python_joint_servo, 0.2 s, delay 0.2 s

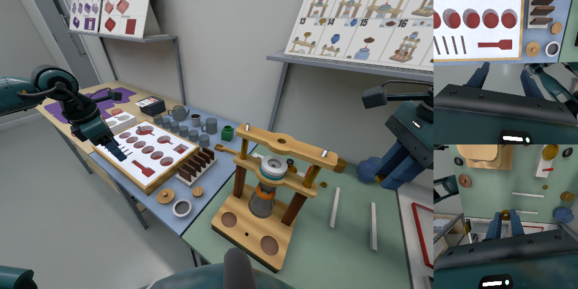R joints 126 69 -100 124 -67 102 -22, 335 -278 1048, 1 -1 -100, 98 -19 1, 20. L joints 115 73 -109 108 -79 81 -10, 443 338 963, 14 -15 -98, -69 -72 1, 68. Torso joints 337. Base. Head 6 39. Camera 114 9 1276, 77 8 -63, 10 -99 0
right.servo_j([2.194, 1.197, -1.748, 2.167, -1.165, 1.780, -0.388])
right.gripper.move(0.020)
left.servo_j([2.003, 1.268, -1.907, 1.876, -1.384, 1.406, -0.176])
left.gripper.move(0.068)
torso.move(0.337)
base.move(0.000, 0.000, 0.000)
head.move(0.104, 0.682)

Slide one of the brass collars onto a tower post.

right.servo_j([2.253, 0.903, -1.665, 2.021, -0.995, 1.784, -0.129])
right.gripper.move(0.011)
